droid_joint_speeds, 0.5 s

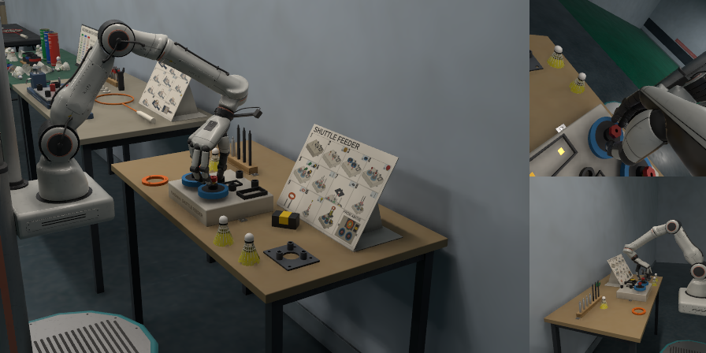R joints 12 27 95 -52 110 119, 496 -172 130, 1 2 -100, -95 -32 -2, 40, tips 21 35 177, 34 97 178, 9 97 178, -14 58 89, -31 55 81. Torso joints 444. Base. Camera -409 -1990 875, 49 80 -35, 86 -52 0

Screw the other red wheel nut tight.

[-0.20, -0.58, 0.82, -0.32, -1.24, -0.65, 0.70, 0.000, 0.000, 0.000, 0.000, 0.000, 0.000, 0.000, 0.000, 0.000, 0.000, 0.000, 0.006, -0.001, 0.002, 0.003, 0.000, 0.000, 0.000, 0.000]
